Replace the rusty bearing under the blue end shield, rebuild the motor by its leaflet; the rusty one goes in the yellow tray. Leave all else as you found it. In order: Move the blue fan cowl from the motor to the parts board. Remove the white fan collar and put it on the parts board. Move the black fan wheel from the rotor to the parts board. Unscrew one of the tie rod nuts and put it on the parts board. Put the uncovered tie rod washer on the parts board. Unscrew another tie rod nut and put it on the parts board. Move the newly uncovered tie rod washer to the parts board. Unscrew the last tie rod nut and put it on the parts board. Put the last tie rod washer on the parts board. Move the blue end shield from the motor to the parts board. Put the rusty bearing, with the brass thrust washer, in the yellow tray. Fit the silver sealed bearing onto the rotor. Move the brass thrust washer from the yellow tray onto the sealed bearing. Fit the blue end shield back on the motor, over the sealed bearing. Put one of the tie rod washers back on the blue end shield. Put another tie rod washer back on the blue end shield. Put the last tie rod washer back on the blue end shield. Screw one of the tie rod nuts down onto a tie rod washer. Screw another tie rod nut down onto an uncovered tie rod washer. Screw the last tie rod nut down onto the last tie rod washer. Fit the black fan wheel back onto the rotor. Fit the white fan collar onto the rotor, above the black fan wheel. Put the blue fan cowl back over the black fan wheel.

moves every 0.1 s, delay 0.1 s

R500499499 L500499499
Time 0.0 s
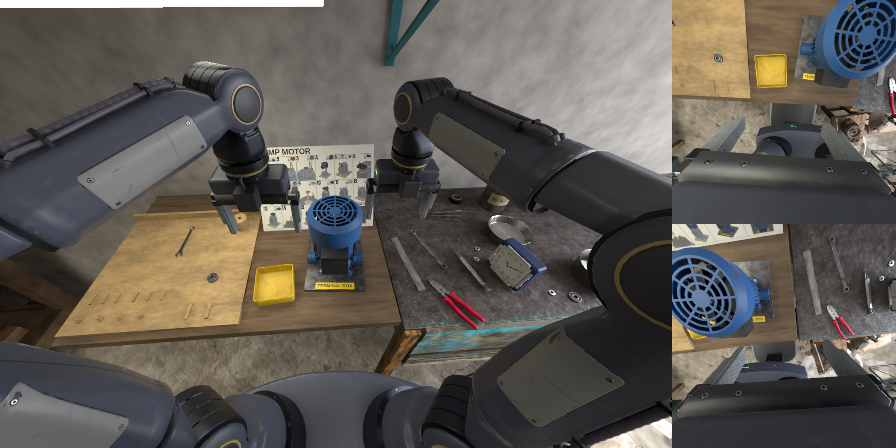C546 R536590346500600500600500503110e566533273 L469582328500600500600500503110e428534262

R500500499 L500500499
Re500495500 Le500495500
Re500489500 Le499489499
R500500499e500484501 Le499484499
Re500483501 Le499483499
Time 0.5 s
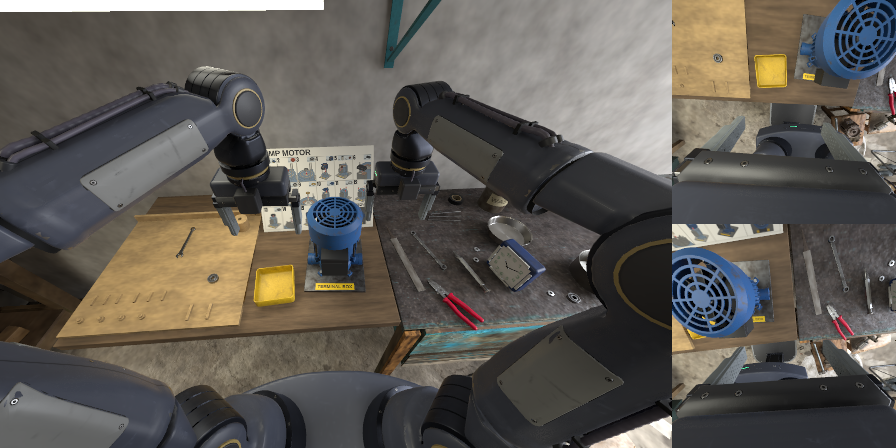C546 R536593346500600500600500503110e566532273 L469585328500600500600500503110e428533261

Re500482501 Le499482499
R500499499e500483501 Le499483500
Re500486501 Le500486500
Re500490501 L500499499e500490500
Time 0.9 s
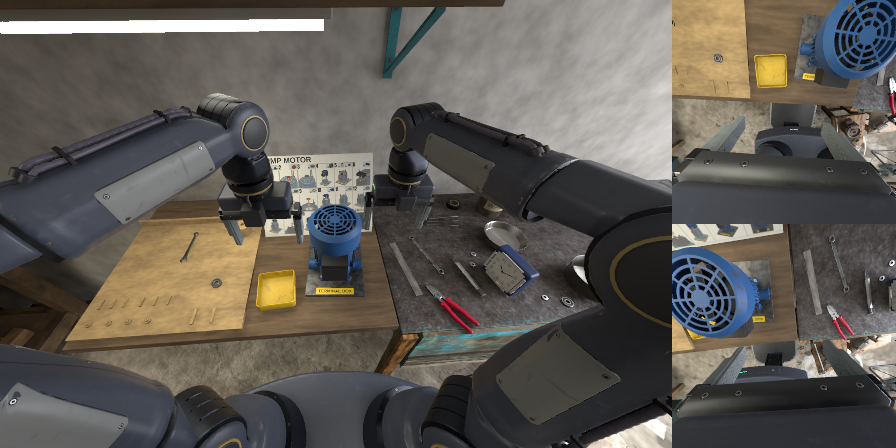C546 R536601346500600500600500503110e566532274 L469592328500600500600500503110e428533261

Le500495500
hold
hold
R505497500500491500500 L509499502500507500500
